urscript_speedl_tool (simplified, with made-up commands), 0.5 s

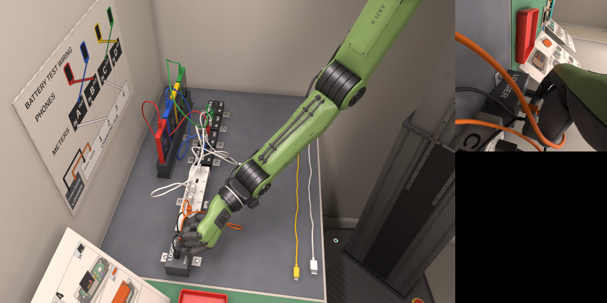R -113 762 444, -89 45 2, -5 -5 -100, 2, tips 17 34 107, 18 58 109, 7 45 63, -10 43 56. Base. Camera 824, 0 73 69, 100 0 0

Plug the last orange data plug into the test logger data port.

speedl(in_tool([0.012, -0.003, 0.004, 0.00, 0.00, 0.00]), a=5)
rq_move(254)
set_thumb([0.000, 0.000, 0.000])
set_index([0.000, 0.000, 0.000])
set_middle([0.000, 0.000, 0.000])
set_ring([0.000, 0.000, 0.000])
set_base([0.000, 0.000, 0.000])
